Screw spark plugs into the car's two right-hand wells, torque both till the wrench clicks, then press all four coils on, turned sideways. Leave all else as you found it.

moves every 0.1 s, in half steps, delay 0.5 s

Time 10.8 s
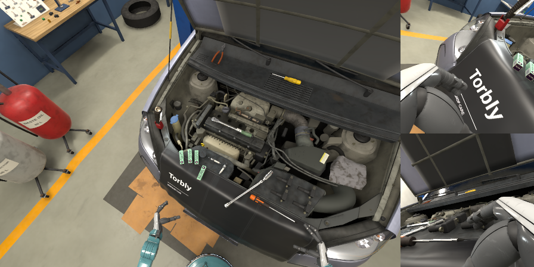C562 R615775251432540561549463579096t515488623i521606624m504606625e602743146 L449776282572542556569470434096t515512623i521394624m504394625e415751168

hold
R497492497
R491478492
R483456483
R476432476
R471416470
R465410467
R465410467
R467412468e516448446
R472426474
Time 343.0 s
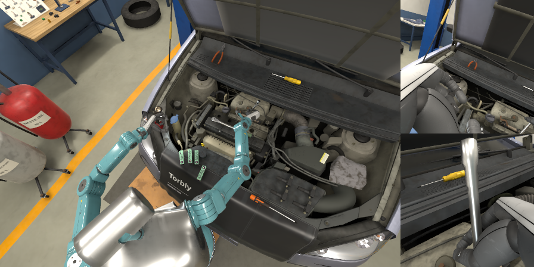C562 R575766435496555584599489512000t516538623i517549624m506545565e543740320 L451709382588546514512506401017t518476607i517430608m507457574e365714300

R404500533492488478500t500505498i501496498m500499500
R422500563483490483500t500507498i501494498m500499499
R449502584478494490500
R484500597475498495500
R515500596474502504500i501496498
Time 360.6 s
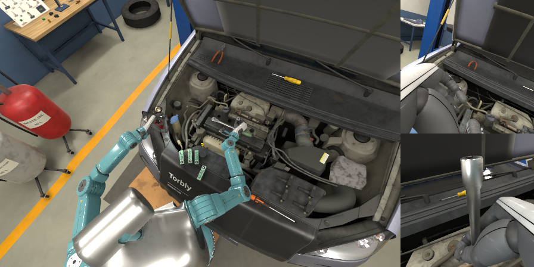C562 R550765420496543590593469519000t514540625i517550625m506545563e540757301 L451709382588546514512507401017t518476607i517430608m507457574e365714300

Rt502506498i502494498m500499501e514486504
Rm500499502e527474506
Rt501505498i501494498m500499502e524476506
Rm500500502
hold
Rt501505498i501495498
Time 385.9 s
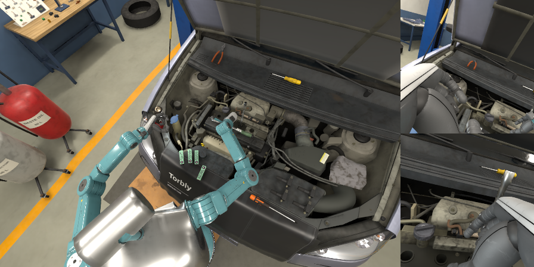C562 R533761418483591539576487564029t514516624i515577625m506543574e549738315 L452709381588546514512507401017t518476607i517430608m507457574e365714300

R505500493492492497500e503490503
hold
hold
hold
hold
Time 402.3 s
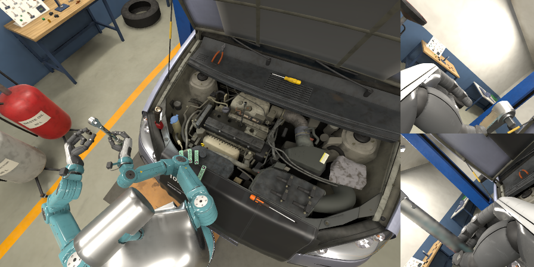C562 R391688354418500557557500582011t514532624i522557625m504559625e463737332 L382661343555495583584500445021t515479624i515428626m506457574e330717277

L506498510
Rt509538480 L504500505
hold
hold
hold
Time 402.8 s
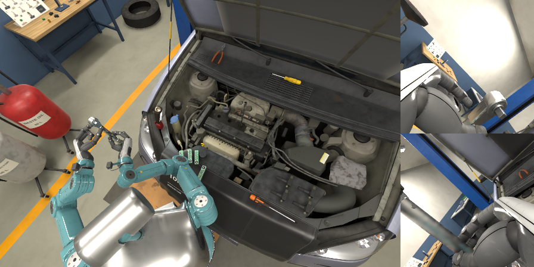C562 R391688354418500557557500582011t514532624i522557625m504559625e463737332 L387661349552490585585500448021t515479624i515428626m506457574e335718282

Lt500494500i500507500
hold
Li500507499
Lt500496500i501507499
Lt500496500i501506500
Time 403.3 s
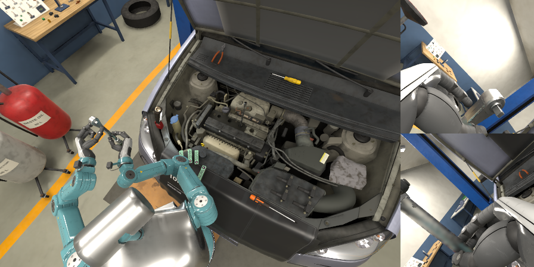C562 R391688354418500557557500582011t515532624i522558625m504559625e463737332 L388661350552490585585500448021t515479624i515428626m506457574e336718283

Lt500496500i500504500
Lt500496500i500505500
Lt500496500i500501500
Lt500493498i501508497
Lt502477492i504523490m500500498
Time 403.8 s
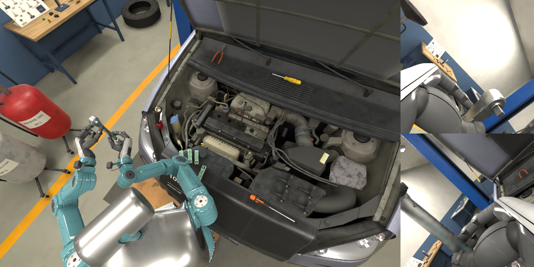C562 R391688354418500557557500582011t515532624i522558625m504559625e463737332 L388661350552490585585500448011t515473624i516437625m506457574e336718283

Lt504465483i507535480m500500497
Lt505462480i508537477m500500497
Lt505461480i507538477m500500497
Lt505462480m500500497
Lm500500497
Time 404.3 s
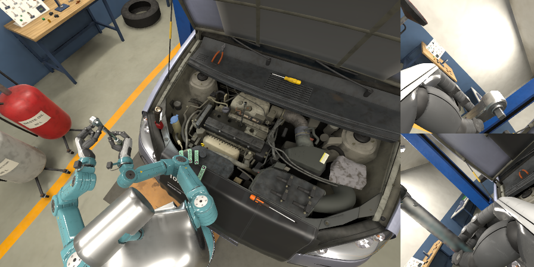C562 R391688354418500557557500582011t515532624i522558625m504559625e463737332 L388661350552490585585500448004t515469624i516441625m506457574e336718283

Lm500500497
hold
R500498500t505521493i499487495m500492497 Lm500500497
Rt501500500i500499500m500499500
Rt500499500i500501500m500501500 Lm500500497
Rt500499500i500502500m500502500
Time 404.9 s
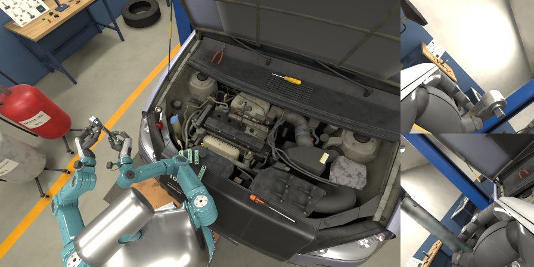C562 R391688354418500557557500582011t515532624i522558625m504559625e463737332 L388661350552490585585500448002t515466624i516442625m507456568e336718283

Rt500499500i500503500m500503500
Rt500498500i500503500m500503500 Lm500499499
Rt501493500i500509500m500508500
Rt501487500i500514500m500513500
Rt501484500i499516500m500515500
Rt500491500
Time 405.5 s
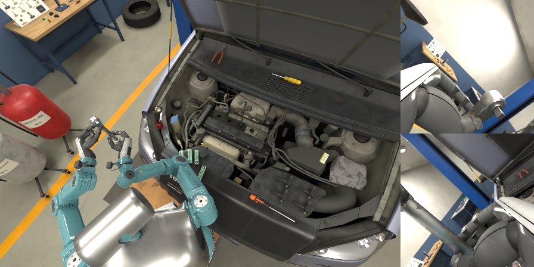C562 R391688354418500557557500582016t514529624i522559625m504561625e463736332 L388662350552490585585500448002t515466624i516442625m507456564e336718283

Rt500497500
Rt500501500m500502500
hold
hold
hold
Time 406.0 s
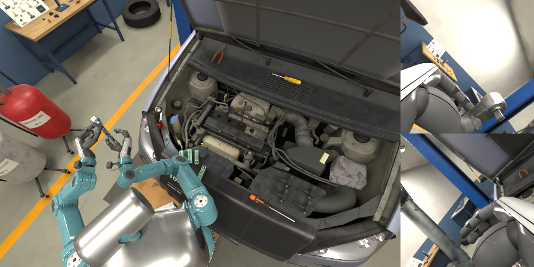C562 R391688354418500557557500582046t515514624i521576625m504576626e463736332 L388661350552490585585500448003t514466624i516441625m507455563e336718283

hold
hold
hold
R500502500
hold
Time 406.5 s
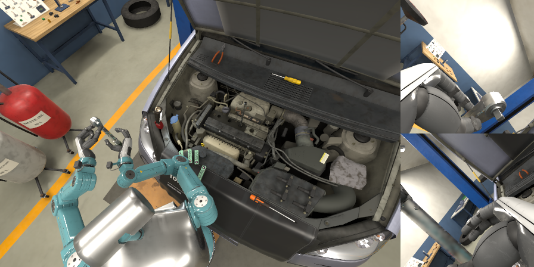C562 R391688354418500557557500582050t515514624i521579625m504579625e463736332 L388661350552490585585500448002t514466624i516441625m507455563e336718283

Lt509463481
hold
hold
R511498491e505492509 L498496501500506500500
R522500483e511492512 L497496503500516500500
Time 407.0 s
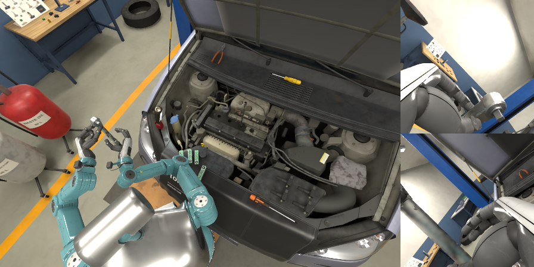C562 R391688354418500557557500582050t515514624i521579625m504579625e463737332 L388661350552490585585500448002t514466624i516441625m507455563e336718283

R536500474500498500500e518502508 L497498505500526500500
R544500472500494503500e522512504 L495498507501536502500
R540504481501488504500e537520505 L495496507501544502500
R526506496502480509500e552526508 L495496507500546500500
R512506511505474512500 L495496510500548500500
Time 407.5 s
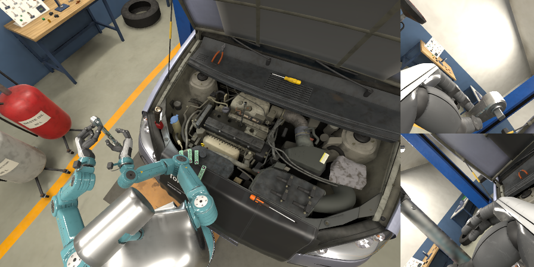C562 R393688353418500557557500582050t515514624i521579625m504579625e464736332 L388661350554490583584500445003t515466624i516442625m507455563e336718282

R505508517506470513500 L495498510500548500500
R502510520505468514500 L495496510502548499500
R500510521505466514500 L496494511502546499500
R500510521505466514500 L496494511500546500500
R500510521505466514500 L498494513500546500500
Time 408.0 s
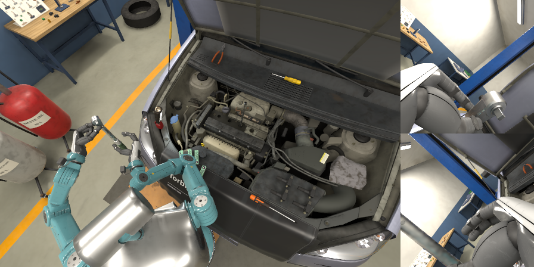C562 R401689349412495547547501588050t515514624i521579625m504579625e472740334 L388661352580491559559500419003t515466624i516442625m507455563e328721273

R500510521505466512500 L499494511501546502500
R498508523505466512500e555514487 L501494510501548504500
R498508523505468514500e541520480 L502494509502548506500
R500510521505468514500e538510488 L504494510502546509500
R499510520506468513500 L504494510502544509500
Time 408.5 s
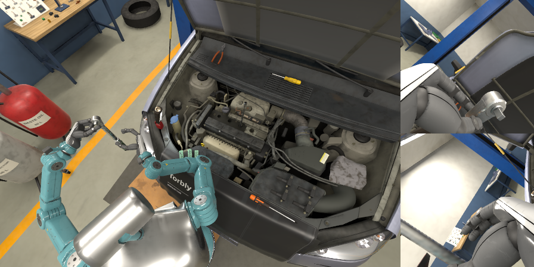C562 R400691353403482519519502598050t515514624i521579625m504579625e492746335 L388661353597491520520500402003t515466624i516442625m507455563e325717271

R499508520505470512500 L505494509502540509500
R499504514504478510500 L504496507502530506500
R500502506502486506500e503500497 L503496503501520504500
R500502503501492504500 L500496500500510503500
R500500500
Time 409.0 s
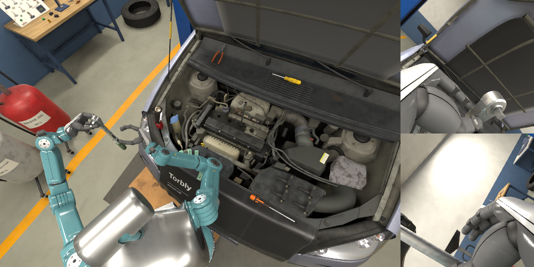C562 R400693358405471489489498599050t515514624i521579625m504579625e506749332 L388661355597496478478501402003t515466624i516442625m507455563e337712285

R500500500500500500500
hold
hold
R500500497
Ri500501500
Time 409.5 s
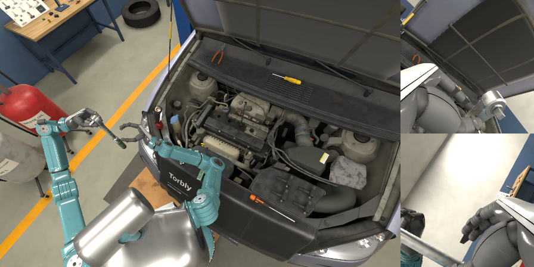C562 R400694360410464474474494596050t515514624i521579625m504579625e509748332 L388660355591501458458501409003t515466624i516442625m507455563e347699293

Rt516508501i501511500m500505501
Rt541528494i502529495m500518502
Rt552550478i504546485m500551493
Rt536565461i505549474m500557484
Rt497566455i504534478m501545480
Rt485543468i502516487m501522485
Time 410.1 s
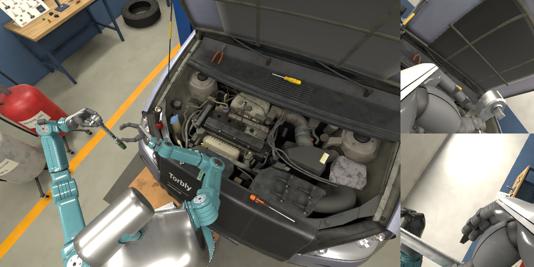C562 R400694360410465474474494596050t516514624i521580625m504579626e509748332 L388660356591501458458500409003t515466624i516442625m507455563e347699293

Rt490517487m500510492
Rt497504497i499494504m500501499
Rt502499500i498470514m500481511
Rt502497503i497450510m500455513
Rt501497503i498452500m500445503
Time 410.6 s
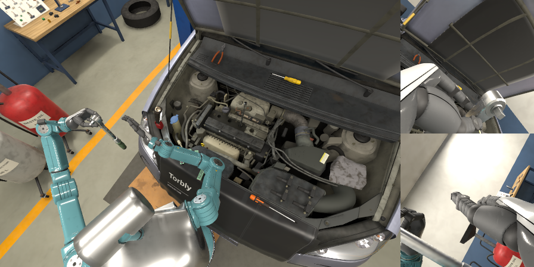C562 R400694360410465474474494596035t566592583i527641600m504644611e509748332 L388660356591501458458500409003t515466624i516442625m507455563e347699293

Rt504496502i499470492m500458494
Rt504497501m500480493
Rt503497502m500493496
hold
Rt500499501
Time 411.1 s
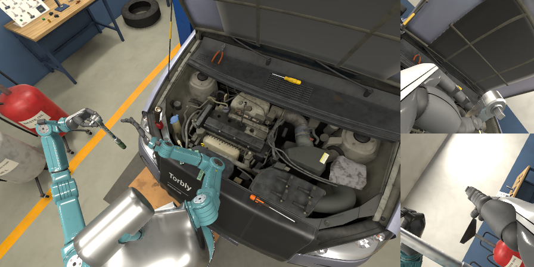C562 R400694360410465474474494596000t561600577i524600613m504615620e509748332 L388660356591501458458500409003t515466624i516442625m507455563e347699293

R493498498500492500500
R483494496500484500500
R472488495500472500500
R462486493502464499500
R460484490502464499500
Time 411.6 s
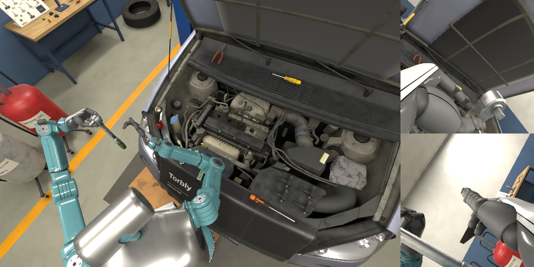C562 R400694360410465474474494596000t564596580i523581605m505584611e509748332 L388660356591501458458500409003t515466624i516442625m507455563e347699293

R460482485500470500500
R462482478500482500500
R467484471502492499500
R475486469
R481488469
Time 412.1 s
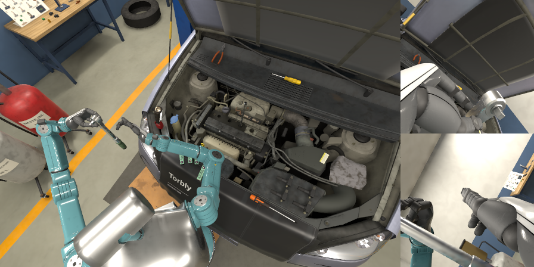C562 R393692358418465455454494589000t564596580i523581605m505584611e509738339 L388660356591501458458500409003t515466624i516442625m507455563e347699293

R485488473500500500500
R488490474
R493492477
R496494480
R498496483
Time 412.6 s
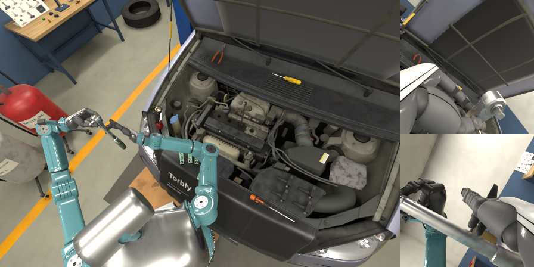C562 R385688351424465445444494582000t564596580i523581605m505584611e502729345 L388660356591501458458500409003t515466624i516442625m507455563e347699293

R501500489
R500500494
hold
hold
hold
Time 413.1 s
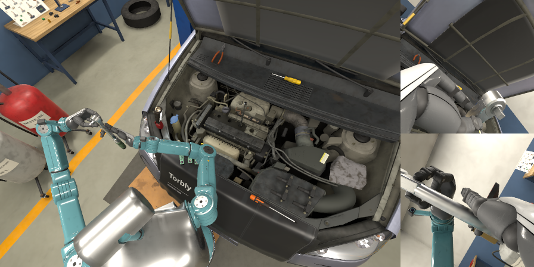C562 R382686345424465445444494582000t564596580i523581605m505584611e499731344 L388660356591501458458500409003t515466624i516442625m507455563e347699293

Ri499487493m500486492
hold
Ri499488492m500486492
Ri500490491m500488490
Ri500491491m500490490
Ri500492490m501491489
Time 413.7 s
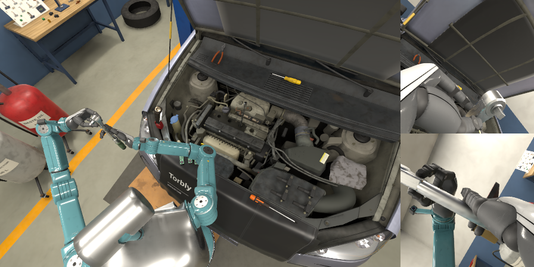C562 R382686344424465445444494582000t564596580i523581605m505584611e498732343 L388660356591501458458500409003t515466624i516442625m507455563e347699293

Ri500493490m501493489
Ri500494490m500493489
Ri500499500m500493488
Ri500502504m500494488
Ri500501502m500495490
